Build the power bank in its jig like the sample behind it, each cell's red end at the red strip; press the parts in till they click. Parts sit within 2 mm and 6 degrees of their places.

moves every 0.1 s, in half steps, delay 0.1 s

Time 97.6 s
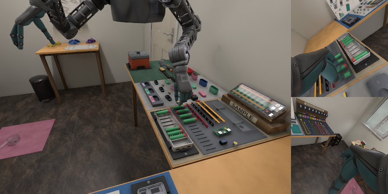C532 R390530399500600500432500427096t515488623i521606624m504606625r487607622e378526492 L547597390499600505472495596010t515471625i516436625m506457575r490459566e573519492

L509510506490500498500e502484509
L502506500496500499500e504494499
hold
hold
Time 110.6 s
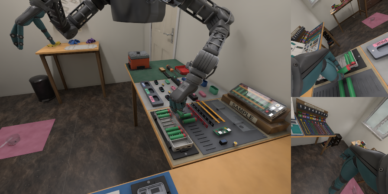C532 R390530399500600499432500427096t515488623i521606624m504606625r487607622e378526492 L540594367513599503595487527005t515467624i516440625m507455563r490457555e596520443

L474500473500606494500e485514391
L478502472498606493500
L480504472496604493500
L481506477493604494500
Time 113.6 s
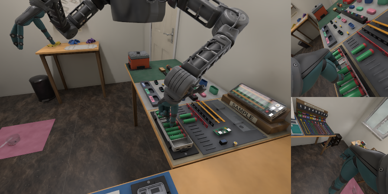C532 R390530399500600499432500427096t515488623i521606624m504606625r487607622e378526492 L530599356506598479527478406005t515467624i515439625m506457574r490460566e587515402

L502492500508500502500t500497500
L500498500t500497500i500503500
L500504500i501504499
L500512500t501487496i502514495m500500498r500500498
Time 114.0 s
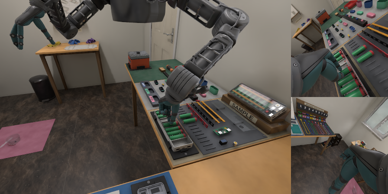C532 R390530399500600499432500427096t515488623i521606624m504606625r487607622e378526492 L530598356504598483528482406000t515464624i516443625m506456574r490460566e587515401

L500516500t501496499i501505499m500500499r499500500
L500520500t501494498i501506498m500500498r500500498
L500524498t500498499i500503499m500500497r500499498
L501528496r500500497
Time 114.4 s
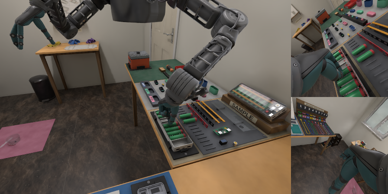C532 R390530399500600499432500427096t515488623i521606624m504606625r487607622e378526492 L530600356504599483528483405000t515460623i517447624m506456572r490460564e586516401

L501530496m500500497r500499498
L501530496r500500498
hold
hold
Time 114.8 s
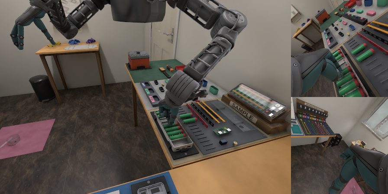C532 R391531399500600499432500427096t515488623i521606624m504606625r487607622e378526492 L530601356504599484528483405000t515460622i517447624m506456569r490459561e586516401

Lm500500501
L501528496r500500501
L502516499
L506498501
L527478509t500501501i500499500m500500501r500500501
L553464518502500500500t500507502i499492501m500500502r500500503
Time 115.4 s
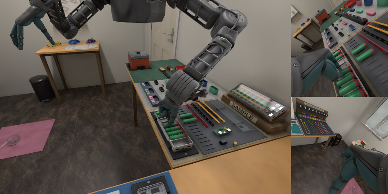C532 R390530399500600499432500427096t515488623i521606624m504606625r487607622e378526492 L531600357504598483528483406000t515460623i517448624m506456570r490459562e588514402

L578470524508500502500t500510501i498488501m500500502r500501504
L590488529514500503500t500509501i498489501m500500502
L580504527519500505500m500500502
L562512518523500506500
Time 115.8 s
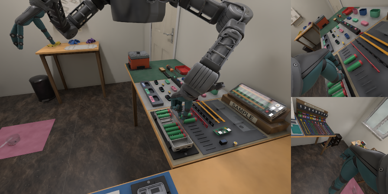C532 R390530399500600499432500427096t515488623i521606624m504606625r487607622e378526492 L548595363502599490528490405009t515470624i515436625m506456573r490460566e594510411

L533514506516502504500i500499500
L514512503506502500500
L503508503502500499500
hold
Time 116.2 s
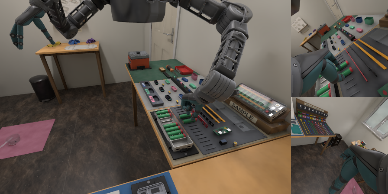C532 R390530399500600499432500427096t515488623i521606624m504606625r487607622e378526492 L554598365499600500528500404011t515471624i515435625m506456574r490460566e594511410

hold
hold
hold
L500512500
L500522500
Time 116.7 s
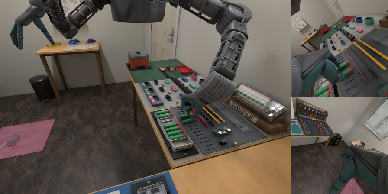C532 R390530399500600499432500427096t515488623i521606624m504606625r487607622e378526492 L554598365499600500528500404011t515471624i515435625m506456574r490460566e594511410

L498524500
L500520500
L500516500
L500510500t500495500i500504500
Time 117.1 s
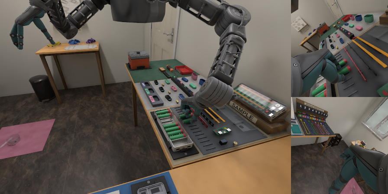C532 R390530399500600499432500427096t515488623i521606624m504606625r487607622e378526492 L554603365499600500528500404011t515471625i515435625m506456574r490460566e592513409

L500506500t500495499i500503499
L500504500t500496500i500504500
Lt500497499i500503499
Lt501493498i501507498m500500498r500499498
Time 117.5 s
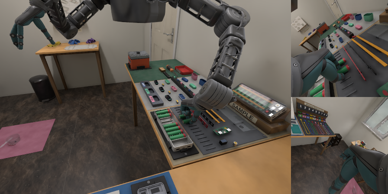C532 R390530399500600499432500427096t515488623i521606624m504606625r487607622e378526492 L554604365499600500528500404005t515467624i515438625m506456574r490460566e592513409

Lt501490497i502511497m500500497r500500497
Lm500500497r500500497
L500500500t501490497m500500497r500500497
L500492500m500500497r500500497
L500480500m500500497r500500497
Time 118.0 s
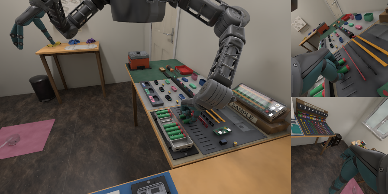C532 R390530399500600499432500427096t515488623i521606624m504606625r487607622e378526492 L554604365499600500528500404004t515466624i516439625m506456570r490460562e592513409

L494462499
L482452497498500500500m500500497r500499497
L452458494494500499500e503484488
L426474491488500497500e493492478
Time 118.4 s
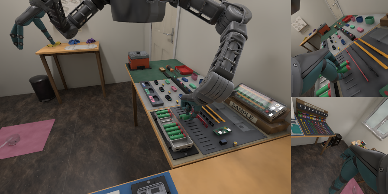C532 R390530399500600499432500427096t515488623i521606624m504606625r487607622e378526492 L551596364500600498528499404004t515466624i516439625m506456566r490459558e594510409

L414490488481500495500m500500497r500499498
L418500491475500494500
L435510496477500494500
L453514496481500495500
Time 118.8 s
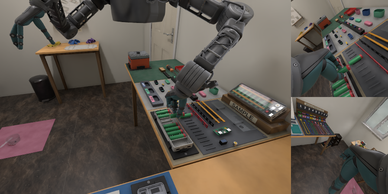C532 R390530399500600499432500427096t515488623i521606624m504606625r487607622e378526492 L534594362504599484527483405004t515466624i516439625m507456563r490458556e591510404

L474514497488500497500
L490512499
hold
L500502500500500502500
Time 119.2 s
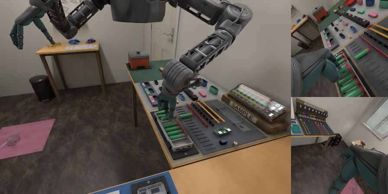C532 R390530399500600499432500427096t515488623i521606624m504606625r487607622e378526492 L529597361507597477527476407004t515466624i516439625m507456563r490458556e590511403

L500500500
hold
hold
hold
L500508500500494502500
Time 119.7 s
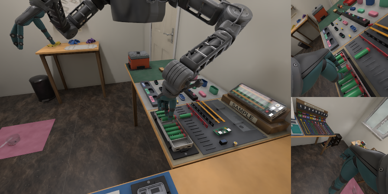C532 R390530399500600499432500427096t515488623i521606624m504606625r487607622e378526492 L529597361506597476527476407004t515466624i516439625m507456563r490458556e590511403

L500518502499490506500
L500518502
L500512500t501493498i501507498r500499500
L500506498t500498499i500503499
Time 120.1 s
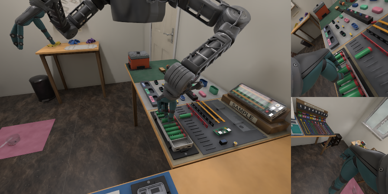C532 R390530399500600500432500427096t515488623i521606624m504606625r487607622e378526492 L529600361504597476532476408004t515466624i516439625m507456563r490458556e590513405

Lt500501500i500499500r500501500
L500498502t500503500i500497500r500501500
L500496500
hold
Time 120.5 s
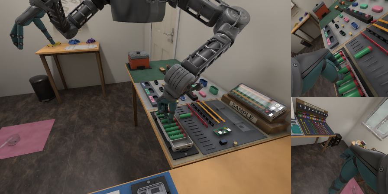C532 R390530399500600499432500427096t515488623i521606624m504606625r487607622e378526492 L529600361504597476532476408007t515469624i516437625m506456563r490458556e590513405

Lt500501500m500499504r500501504
Lt500501500i499499500m500500506r500501505
Lm500501507r500502506
L500498500t500496500i500504500m500501508r500501507
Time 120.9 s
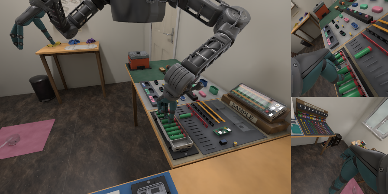C532 R390530399500600499432500427096t515488623i521606624m504606625r487607622e378526492 L529600361504597476532476408010t515470624i515435625m507456568r490459560e590513405

L500492500504502499500r500500505
L500486502511506499500i500505500
L500486500511506499500t500497500i500505500
L500492498509504498500t500497500i500504500
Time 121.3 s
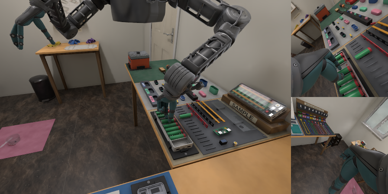C532 R390530399500600499432500427096t515488623i521606624m504606625r487607622e378526492 L529598361504598480529480406003t515466624i516440626m507456574r490460566e589512403

L500500500
L500504502t500497499i501505498
L500510500t501488496i502514495m500500497r500500498
L500516500t500497499i500504499m499500500r500500499
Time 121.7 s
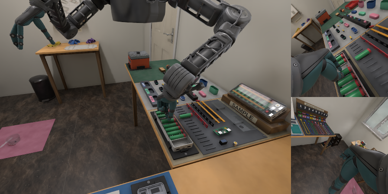C532 R390530399500600499432500427096t515488623i521606624m504606625r487607622e378526492 L529598362505598483528482406000t515462623i516446624m507456574r490460566e588513402

L498520500500502500500t501493498i501507498m500500498r500500498
L500524498t500498500i500502500m500500498r500499498
L501528496500500500500i500502499
L503530497m500500498
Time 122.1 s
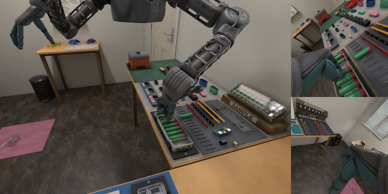C532 R391530399500600499432500427096t515488623i521606624m504606625r487607622e378526492 L529601361505598483527483405000t515460623i517448624m506456571r490459563e587514402

Lr500500499
L502532499
hold
hold
L502520500
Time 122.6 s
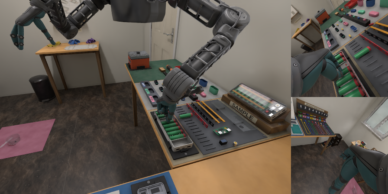C532 R391531399500600499432500427096t515488623i521606624m504606625r487607622e378526492 L529601361504599483527483405000t515459623i517446624m506456570r490459562e587514402

L503506503t500499500
L513486505t500502500i500499500m500500501r500500501
L528468513t500508501i499493501m500500502r500501503
L550468523504500501500t500511501i498488501m500500502r500501504
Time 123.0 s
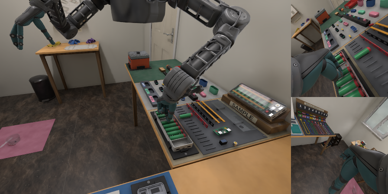C532 R390530399500600499432500427096t515488623i521606624m504606625r487607622e378526492 L531599362505598483527482405000t515461623i517446624m506456571r490459563e590511404

L566482533510500502500m500500502
L572494535516500504500m500500502
L568500532517500504500e517506546
L556508525516500504500m500500501e506522541
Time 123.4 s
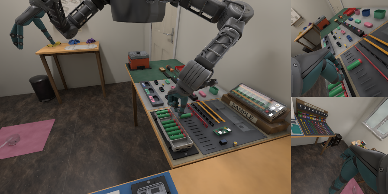C532 R390530399500600499432500427096t515488623i521606624m504606625r487607622e378526492 L544595369502600491528491404010t515471624i515436625m506456574r490460566e596510414

L541514519514500503500e500520525
L520514509508500502500
L508510502504500501500
L502506500
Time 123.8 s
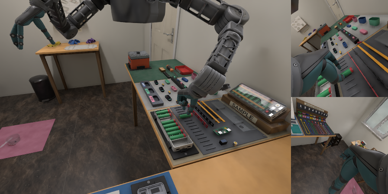C532 R390530399500600499432500427096t515488623i521606624m504606625r487607622e378526492 L551597373499600499528499404010t515471624i515435625m506456574r490460566e596512417

hold
hold
hold
hold
L500512500500502498500
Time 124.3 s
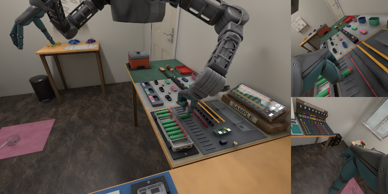C532 R390530399500600499432500427096t515488623i521606624m504606625r487607622e378526492 L552598373499600500528500404010t515471624i515435625m506456574r490460566e596512417

L502522500
L500524500
L500522502
L500516502
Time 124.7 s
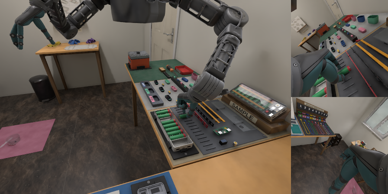C532 R390530399500600499432500427096t515488623i521606624m504606625r487607622e378526492 L552603373500600500527500404010t515471624i515435625m506456574r490460566e595514416

L500510500t500496500i500504500
hold
L500504500
Lt500498499i500503499r500500499
